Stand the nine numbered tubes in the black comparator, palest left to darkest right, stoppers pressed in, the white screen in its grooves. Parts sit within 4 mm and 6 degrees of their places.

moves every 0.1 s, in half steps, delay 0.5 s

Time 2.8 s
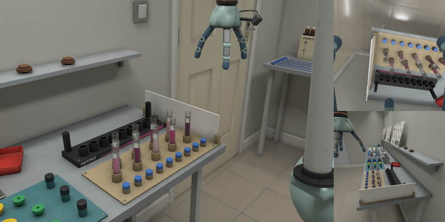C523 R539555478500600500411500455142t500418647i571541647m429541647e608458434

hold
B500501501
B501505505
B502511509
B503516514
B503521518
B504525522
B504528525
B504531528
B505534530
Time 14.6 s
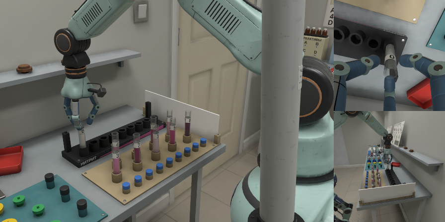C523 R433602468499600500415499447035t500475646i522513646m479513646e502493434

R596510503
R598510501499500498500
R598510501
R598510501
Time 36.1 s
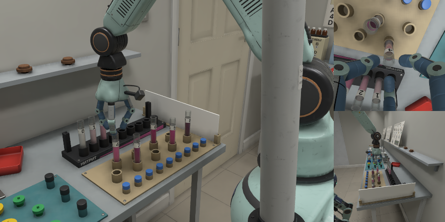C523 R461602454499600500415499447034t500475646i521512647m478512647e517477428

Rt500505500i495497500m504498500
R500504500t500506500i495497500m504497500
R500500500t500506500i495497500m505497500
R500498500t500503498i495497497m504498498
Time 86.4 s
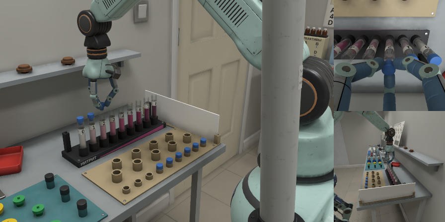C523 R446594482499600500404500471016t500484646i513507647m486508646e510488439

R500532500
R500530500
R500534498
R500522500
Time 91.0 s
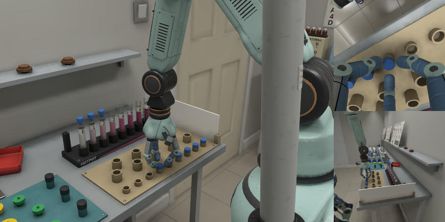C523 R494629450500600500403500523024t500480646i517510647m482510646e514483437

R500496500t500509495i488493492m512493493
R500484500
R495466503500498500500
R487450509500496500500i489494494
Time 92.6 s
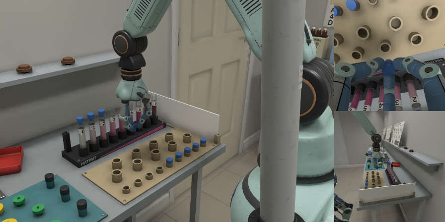C523 R470602470500600500400500493016t500483646i513507646m486508646e520478435

R482502516502494500500
hold
hold
hold
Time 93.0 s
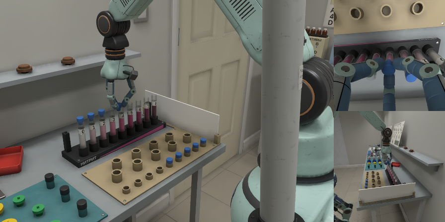C523 R457594486499600500403499475016t500483646i513507646m486508646e514485441

R500510500t500511495i486492492m514492493
R498520500t500519490i477487484m524487485
R498524500t500524486i471483477m529483478
R500524500t500524485i470483476m529483477
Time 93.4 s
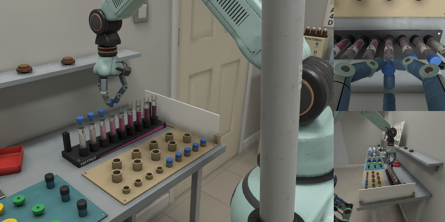C523 R453594489499600500404499471016t500483646i513507646m486508646e513487442

R502530500
R500534500t500523486
R500530500
R500534500
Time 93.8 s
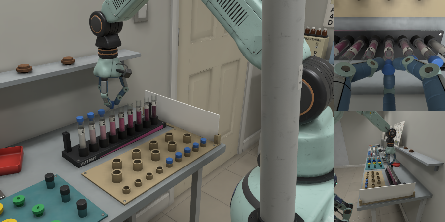C523 R453597489499600500404499471015t500484645i512507646m487508646e512489443

R500522500
R500508500
R500496500
R500488500
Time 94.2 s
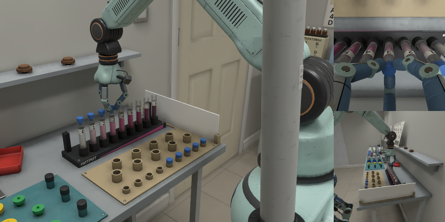C523 R453601489499600501404499471014t500485645i512507645m487508645e511490444

R500486500
hold
hold
hold
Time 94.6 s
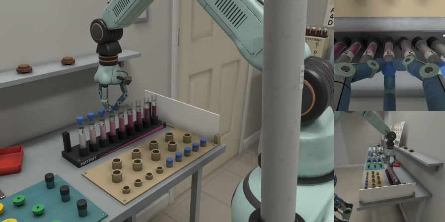C523 R453601489499600500404499471014t500485644i512507645m486508645e511490443

R500508500t500512494i484491490m516491491
R500512500t500500499i499500500m501500500
R500510500t500498500i502501500m498501500
R500502500t500496500i503502500m497502500
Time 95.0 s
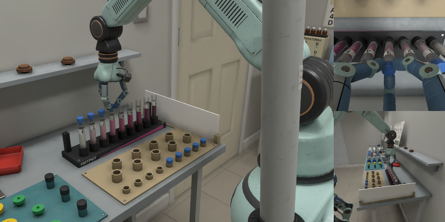C523 R453599489499600500404499471014t500485645i512507645m486508645e511489443

R500500500t500494501i507504500m495503500
R500494500t500493501i508505500m494503500
R500480500t500496501i506503501m496502501
R505468497
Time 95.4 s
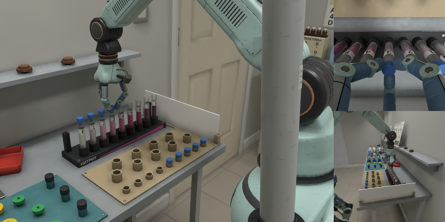C523 R453601489499600500404499471017t500483645i513507646m485509646e511490443

R527478482500508500500
R552494465498514500500t500499500
R571512456498520500500
R578526451500522500500
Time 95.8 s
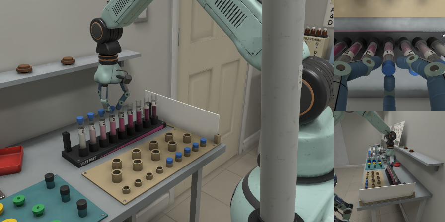C523 R453600489499600500404499471031t500476646i520511646m480512646e512489443

R575540453500522500500
R573550454499524498500
R571556456499524498500
R571556456500522500500
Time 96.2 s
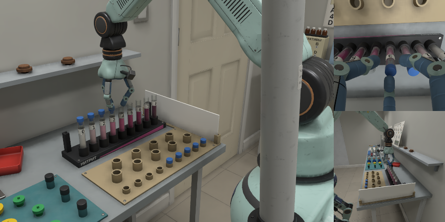C523 R461596484499600500402499478034t500475646i522512647m479512647e518481439

R571556454500522500500
R571556454500522498500
R568554457499522498500
R563550462498520500500
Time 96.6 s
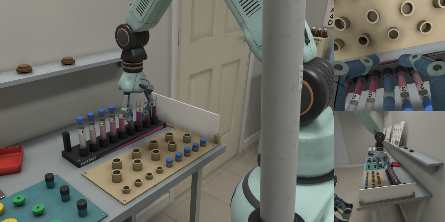C523 R477606474499600500400499496034t500475646i522512647m479512647e522477436

R546538470500516500500
R529524480500510500500
R515512491
hold
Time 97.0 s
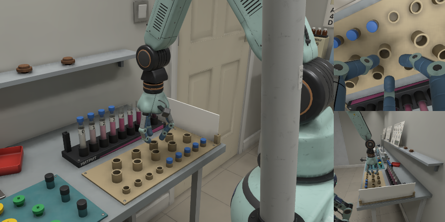C523 R492618464499600500401499513034t500475646i522512647m479512647e523478437

hold
hold
R498514500t500504500i495498500m504498500
R496526499
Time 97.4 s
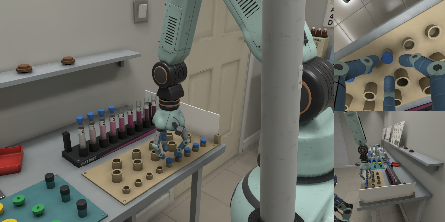C523 R502625458499600500403499523034t500475646i522512647m479512647e522479439

R498526501t500504500i495498500m504498500
R500518500t500504500i495497500m504497500
R500510500t500504500i495497500m504497500
Rt500504501i495497500m504497500
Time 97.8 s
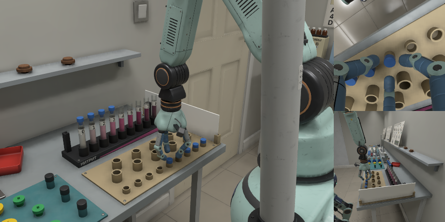C523 R502627458499600500403499523032t500476646i521512647m479512647e521480440

Rt500504501i495497500m505498500
R500498500t500502499i496498498m503498498
R500494500t500505497i492495495m508496496
R500486500t500509495i488493492m512493493
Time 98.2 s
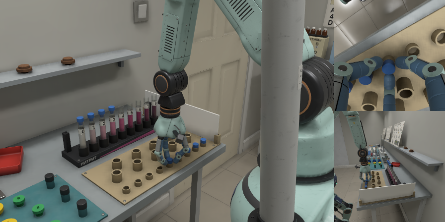C523 R501631458499600500403499523020t500481646i515509647m484509647e518483443

R497466505500498500500t500509495i488493493m512493493
R490450514500496500500
R477442536500488500500
R461444558500480500500m511494494
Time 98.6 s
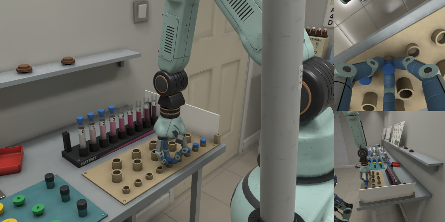C523 R501630458499600500403499523017t500482647i513508647m486508647e519483442

R449444572500478500500
R443442574500476500500
R435438564500474500500
R429436555502474500500
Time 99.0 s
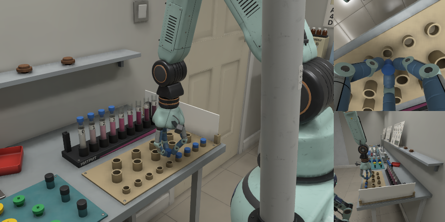C523 R499620462499600500402499518016t500483646i513507646m486507646e524477438

R424438551502474500500
R420444550500474500500
R418460556500476500500
R422476559502476500500
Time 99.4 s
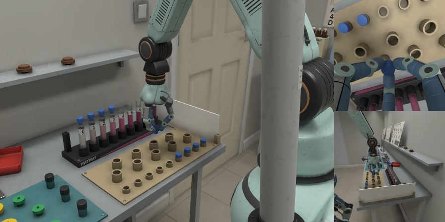C523 R486607477499600499400499500016t500483646i513507646m486507646e526476438

R441490549502482500500
R461498534500488502500
R482502516
hold
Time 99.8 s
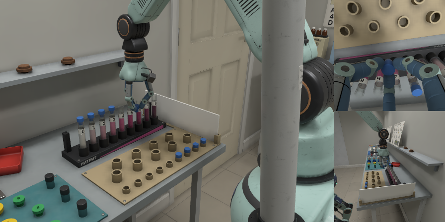C523 R469595489500600500402500481016t500483646i513507646m486507646e521481441

R500500500502500500500
hold
hold
R500510498t500511495i486492492m514491492
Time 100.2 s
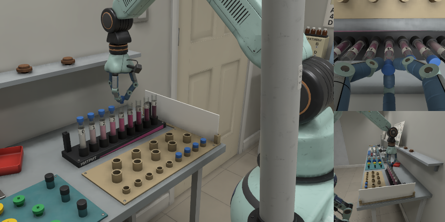C523 R460594497499600499404499471016t500483646i513507646m486507646e516487445

R499520498t500519489i476486483m523486483
R496524499t500525485i470483476m529483477
R498524500m529483477
R500528500
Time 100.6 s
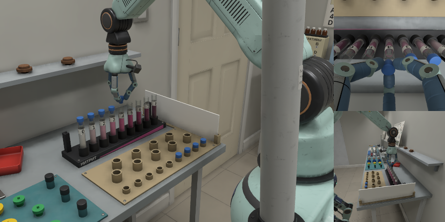C523 R460594497499600500404499471016t500483646i513507646m486507646e516487445

R500534500
R500530500
R502530499
R500520500
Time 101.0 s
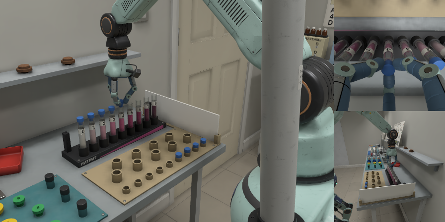C523 R459599496499600500404499471014t500484645i512507646m487507646e514489446

R500506500
R500494500
R500486500
R500486500
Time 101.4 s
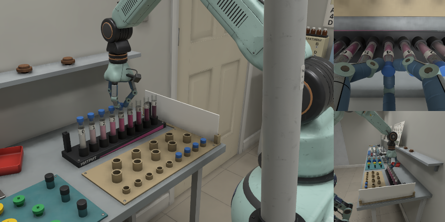C523 R460601496499600501404499471014t500484645i511507645m487507645e513490447

hold
R500498500
hold
R500500500t500518490i477486483m524487484
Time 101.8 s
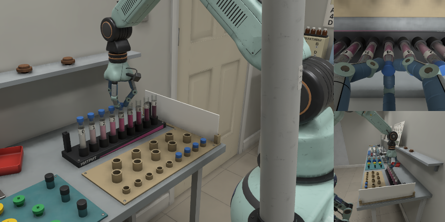C523 R459600496499600500404499471014t500484645i511507645m487507645e514490446

R500506500t500506498i491495496m509495496
R500512500t500499500i501500500m499500500
R500510500t500497500i502502500m497501500
Rt500496499i504502499m496502499
R500498500t500493500i508505500m494504500
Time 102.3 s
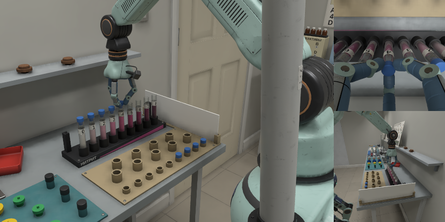C523 R460599496499600500404499471014t500484645i511507645m487507645e514489446

R500494500t500494501
R500480500t500497501i505502501
R505468497m498501501
R527476482500508500500
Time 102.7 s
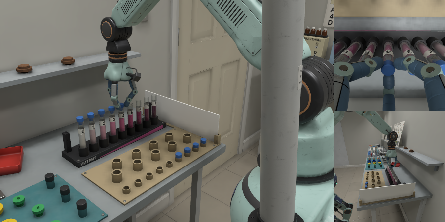C523 R459601496499600500404499471021t500480645i514509646m484509646e514490447

R553494468500514500500
R572512458500520500500
R580526452498522500500
R578540451498522500500
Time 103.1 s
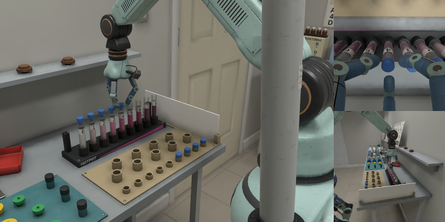C523 R460597496499600500404499471033t500475646i521512646m479512646e515488445

R574550456500522498500
R572556458500524498500
R571556456498524500500
R571556456498522500500
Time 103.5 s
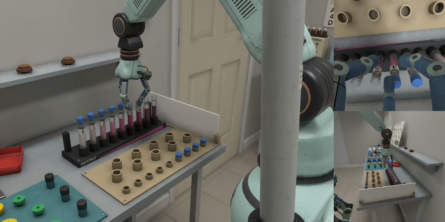C523 R474599487499600500401499485034t500475646i521512646m478512647e523479440

R572556458500522498500
R570554457500522498500
R565550460498520500500
R548538471498516500500
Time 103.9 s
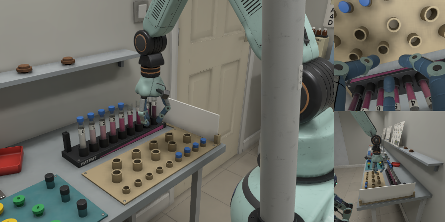C523 R490610478499600500400499502034t500475646i521512646m478512647e526477439

R529524482500510500500
R515512491
hold
hold
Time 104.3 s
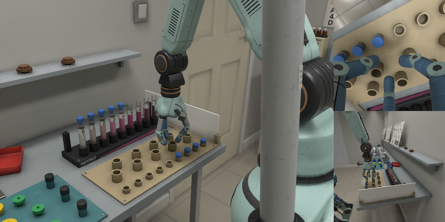C523 R505622468499600500402499519034t500475646i521512646m478512647e527478442

hold
hold
R498514500t500504500i496498500m505498500
R498528501
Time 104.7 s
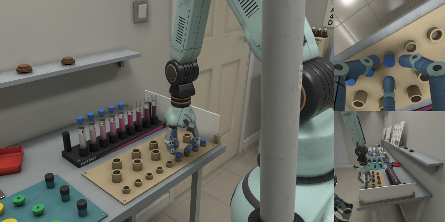C523 R509625466499600500403499523034t500475646i521512646m478512647e526479444

R498526501t500504501i496498500m505498500
R500518500t500504501i496498500m505497500
Rt500505500i496498500m505497500
Rt500506500i496497500m505497500
R500500500t500506500i496497500m505497500
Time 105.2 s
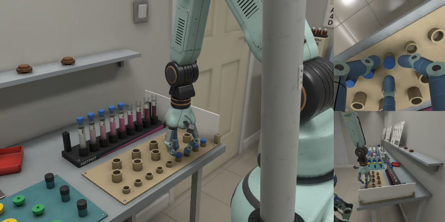C523 R509628466499600500403499523028t500478646i519511647m481511647e524482446

Rt500502499i498498499m503498498
R500494500t500506496i493496496m508495495
R500486500t500509494i488493493m512492492
R497466505t500510495i487493493m513492493
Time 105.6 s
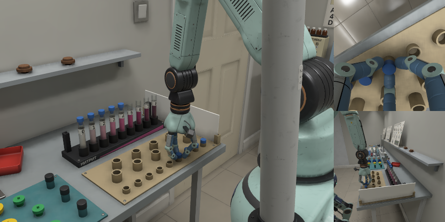C523 R509631466499600500403499523019t500483647i515509647m486509647e523483447

R488450514500496500500m512492493
R474442537500488500500
R459444558500480500500
R448444570500476500500
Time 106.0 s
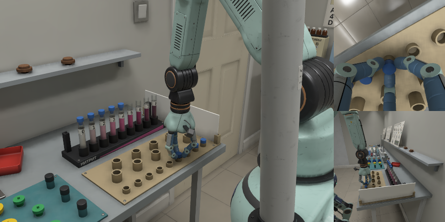C523 R509629466499600500403499523016t500484646i514508646m487508647e524482446

R441442572500476500500
R433438564500474500500
R427436554500474500500
R422438549502476500500
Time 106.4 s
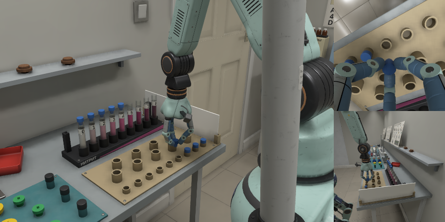C523 R504617474499600500401499515016t500484646i514508646m487508646e529477442

R420444548502476500500
R419460554500474500500
R422476559500474500500
R439490549500482500500
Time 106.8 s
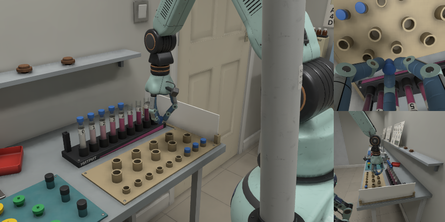C523 R489604488499600500400499495016t500484646i514508646m487508646e528477442

R461498532501490502500
R482502514501494502500
hold
hold
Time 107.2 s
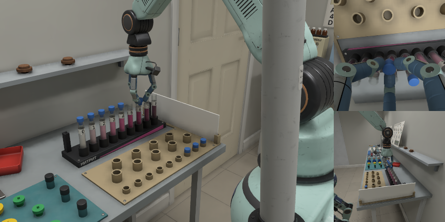C523 R472594500500600500403500476016t500484646i514508646m487508646e521483446

hold
R500510502t500516492i480489487m519487487
R499520504t500524485i471484477m529482477
R497524503t500523487i472485480m527483479
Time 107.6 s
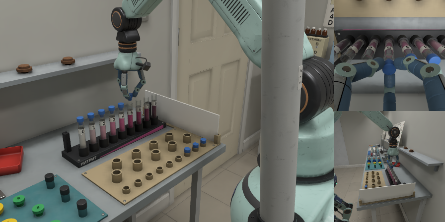C523 R467594504500600500404500471016t500484646i514508646m487508646e518487448

R498522501t500518490i479488486m522486485
R500528500
R502534499
R500530500
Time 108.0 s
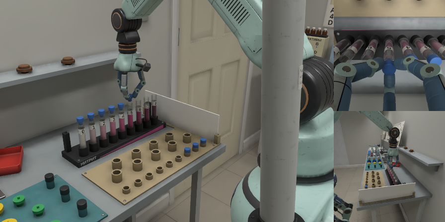C523 R467597504499600500404499471014t500484646i513508645m487507646e518488449

R500532500t500520489i476486483m526485482
R500520500t500523487i473484481m528484479
R502506499t500525486i471483478m530482476
R500496498
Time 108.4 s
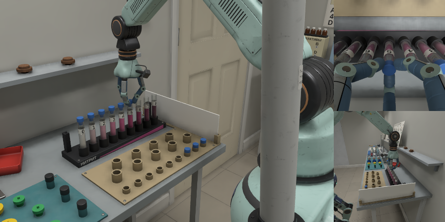C523 R466601504499600500404499471014t500484646i513508645m487507646e517490450

R500486500
R500486500t500525485m530482476
R500492500
hold
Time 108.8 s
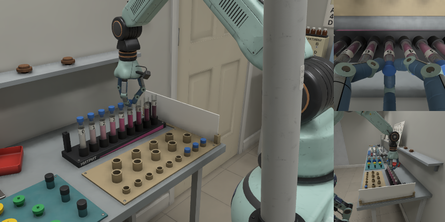C523 R467601504499600500404499471014t500485645i513508645m488507646e517490450

hold
R500506500t500519489i477486484m524486483
R500512500t500507497i491495496m509495496
R500510500t500499500i501501500m499500500
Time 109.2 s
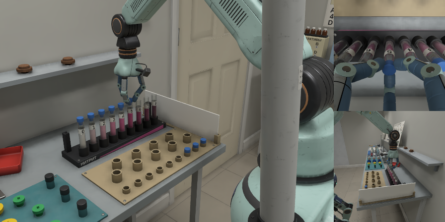C523 R467599504499600500404499471014t500485646i513508645m488507646e517490450

Rt500497500i502502500m497501500
R500498500t500495500i504502500m496502500
R500494500t500493500i507504500m492504500
R500480500
R505470497
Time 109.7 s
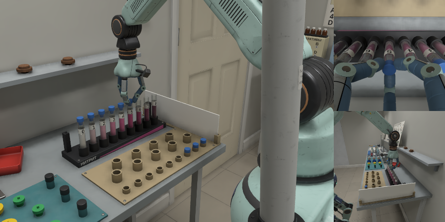C523 R467601504499600500404499471016t500484646i514508646m487508646e517490450

R529478484500508500500i501501501m498501500
R553494468500514500500
R573510456498520500500
R580526452498522500500
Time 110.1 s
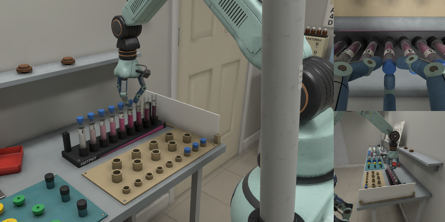C523 R467600504499600500404499471029t500477646i519511646m481511646e517489450

R579540454500522498500
R575552455500524498500
R573556456498524500500
R572556458498522500500
